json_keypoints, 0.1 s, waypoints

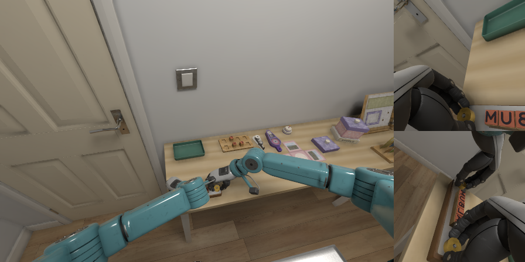R 389 -158 43, 0 0 -100, 31 95 0, 19, tips 15 30 125, 24 64 126, 6 64 126. L 392 5 44, 0 -1 -100, -77 -63 0, 19, tips 15 -29 124, 24 -63 125, 6 -64 126. Base. Head -11 44. Camera 114 -16 669, 70 -14 -70, -20 -98 0
{"right": {"points": [389.3, -158.0, 163.4, 383.0, -176.9, 43.5, 395.2, -139.5, 43.4], "thumb": [15.2, 29.6, 124.8], "index": [24.4, 63.6, 125.6], "middle": [6.4, 64.4, 125.8]}, "left": {"points": [392.4, 5.6, 164.0, 377.2, -7.6, 44.1, 407.5, 17.2, 43.9], "thumb": [14.8, -29.5, 124.5], "index": [23.6, -63.2, 125.0], "middle": [6.1, -64.1, 126.0]}, "base": [0.0, 0.0, 0.000], "head": [-0.196, 0.776]}

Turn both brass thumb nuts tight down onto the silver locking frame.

{"right": {"points": [388.5, -158.0, 163.5, 385.6, -170.7, 43.5, 391.2, -145.7, 43.4], "thumb": [16.2, 37.7, 121.8], "index": [23.4, 64.6, 124.6], "middle": [6.5, 64.4, 123.8]}, "left": {"points": [391.2, 4.6, 163.4, 382.4, -3.4, 43.4, 400.0, 13.3, 43.5], "thumb": [15.8, -36.5, 122.5], "index": [23.6, -64.1, 125.0], "middle": [6.1, -61.1, 124.0]}, "base": [0.0, -0.7, 0.000], "head": [-0.180, 0.770]}
